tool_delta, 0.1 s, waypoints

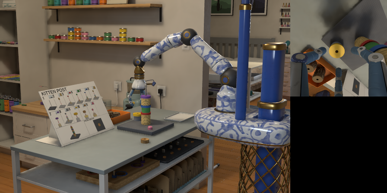R -32 493 2350, 1 100 -1, -24 -1 -97, 70, tips 0 -43 147, 38 21 147, -37 21 146. Base. Camera 620, 0 19 98, 100 0 0

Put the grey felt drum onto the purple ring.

R489500528501499502501t500500500i500500500m500500500 B500500500
